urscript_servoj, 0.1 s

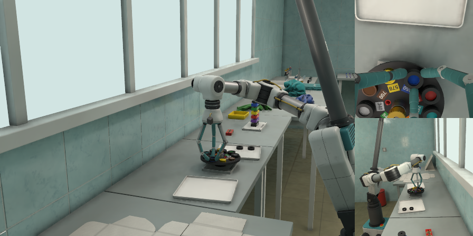R joints 124 29 -86 95 -76 100 -101, 558 -25 882, 0 0 -100, 98 -18 0, 26, tips 0 -19 199, 16 9 199, -18 11 199. Torso joints 129. Base. Camera -80 1295 1361, 51 -84 -21, -86 -51 -2
servoj([2.1656, 0.5020, -1.5057, 1.6597, -1.3219, 1.7415, -1.7699])
rq_move(217)
set_thumb([0.000, -0.019, 0.199])
set_index([0.016, 0.009, 0.199])
set_middle([-0.018, 0.011, 0.199])
set_torso([0.129])
set_base([0.000, 0.000, 0.0000])

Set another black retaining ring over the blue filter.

servoj([2.1640, 0.5021, -1.5065, 1.6599, -1.3231, 1.7398, -1.7704])
rq_move(238)
set_thumb([0.000, -0.004, 0.194])
set_index([-0.002, -0.002, 0.192])
set_middle([0.002, -0.002, 0.191])
set_base([0.000, 0.000, -0.0001])
